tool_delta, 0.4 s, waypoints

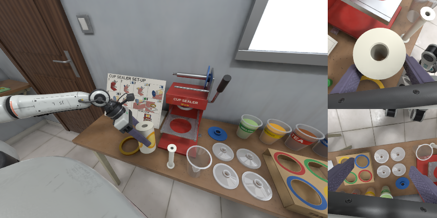R 333 87 91, 0 100 0, -83 0 56, 128. L -84 418 331, 56 83 -2, 28 -21 -94, 80. Base. Head 34 37. Camera 523, 0 60 80, 100 0 0

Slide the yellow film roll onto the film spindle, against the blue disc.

R500500500 L540456453486504453490
